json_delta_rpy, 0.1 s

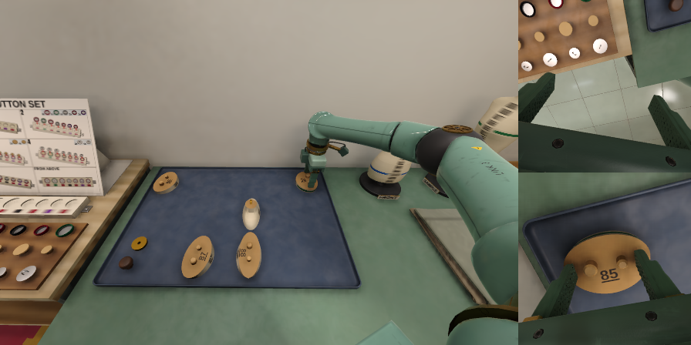R 574 -408 36, 1 1 -100, -92 40 0, 68. L 518 386 261, 0 0 -100, -78 -62 0, 110. Base. Camera 168 -33 522, 69 -29 -67, -39 -92 0

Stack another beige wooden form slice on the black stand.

{"right": {"position": {"x": 0.0, "y": 0.0, "z": -0.6}}}
